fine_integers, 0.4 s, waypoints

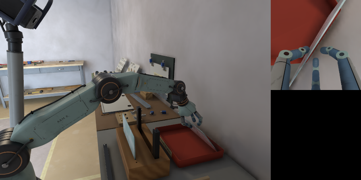R 761 120 931, 52 -1 -86, 86 -1 52, 31, tips 0 -27 147, 19 11 147, -19 11 147. Base. Camera 239 -539 1374, 26 92 -30, 96 -28 -2
76077,12039,93062,19289,18959,5249,3120,0,-2713,14696,1909,1057,14652,-1905,1072,14652,0,0,0

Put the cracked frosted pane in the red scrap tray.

74035,12082,91183,19539,19199,4936,4179,0,-3168,14568,2501,1389,14656,-2492,1402,14659,-70,-5,-2
